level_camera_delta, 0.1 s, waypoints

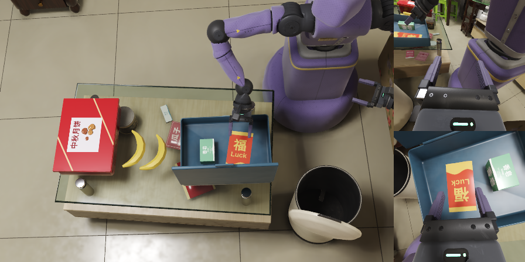R 19 1717 684, -11 68 -72, -99 0 15, 60. L 449 1641 805, -92 7 39, 38 -9 92, 68. Camera 2212, -8 92 38, 100 8 0

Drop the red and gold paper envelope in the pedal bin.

R498546468500500500500 L500501500500500500500
